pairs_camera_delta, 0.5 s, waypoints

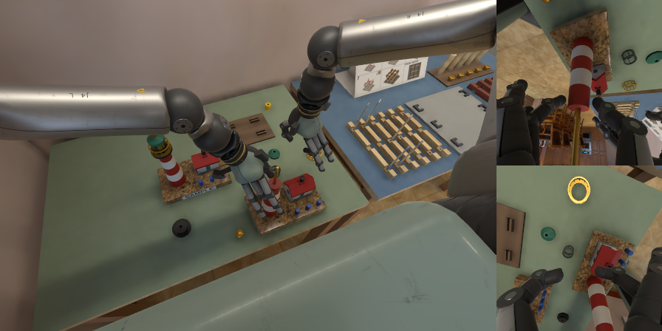R 153 -60 700, 0 54 84, 70 60 -38, 43, tips 0 -31 129, 23 102 129, 0 29 130, -23 103 129. L 58 47 601, 56 48 68, 2 -83 56, 40, tips 0 30 145, 23 -83 143, 0 -28 147, -23 -81 144. Base. Head -21 57. Camera 1532, 0 -54 -84

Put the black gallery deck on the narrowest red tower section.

R: position x=-4 y=+0 z=-7 grip=+1 thumb thumb_x=+0 thumb_y=+0 thumb_z=+0 index index_x=+0 index_y=+0 index_z=+0 middle middle_x=+0 middle_y=+0 middle_z=+0 ring ring_x=+0 ring_y=+0 ring_z=+0 | L: position x=-60 y=-44 z=-31 rotation rx=+0.9 ry=+2.4 rz=+10.6 grip=+16 thumb thumb_x=+0 thumb_y=+9 thumb_z=+0 index index_x=+0 index_y=-19 index_z=-13 middle middle_x=+0 middle_y=-8 middle_z=+0 ring ring_x=+0 ring_y=-21 ring_z=-14 | base forward=+1 left=+0 turn_left=+0.0 | head pan=+0.4 tilt=+0.0
